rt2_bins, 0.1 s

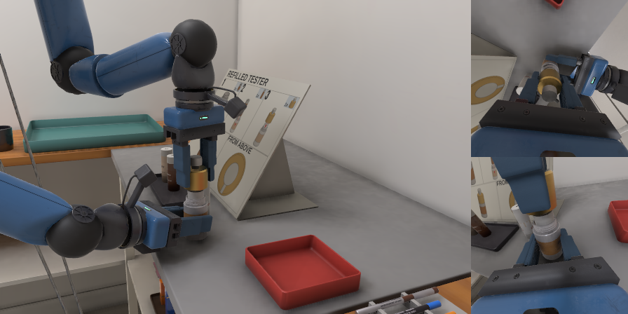R 446 59 34, 55 80 -23, 82 -57 -1, 42. L 446 59 116, 0 0 -100, -61 -80 0, 42. Base. Camera 643 -581 351, -18 94 -29, 98 20 2

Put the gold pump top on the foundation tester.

0 128 128 128 128 128 128 167 128 128 126 128 128 128 167 128 128 128
